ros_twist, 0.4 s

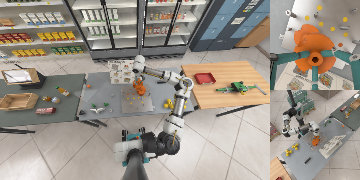R 594 -114 215, 0 0 -100, 17 99 0, 29, tips 0 -19 199, 17 11 199, -19 11 199. Base. Camera 70 -16 1012, 48 -6 -88, -12 -99 0

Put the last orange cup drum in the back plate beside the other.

twist: {linear: {x: -0.015, y: 0.163, z: -0.067}, angular: {x: 0.01, y: 0.00, z: -0.33}}
gripper: {position: 0.014}
thumb: {thumb_x: 0.000, thumb_y: 0.000, thumb_z: 0.000}
index: {index_x: 0.000, index_y: -0.003, index_z: -0.001}
middle: {middle_x: 0.002, middle_y: 0.000, middle_z: -0.001}
cmd_vel: {linear: {x: 0.000, y: 0.000}, angular: {z: 0.000}}
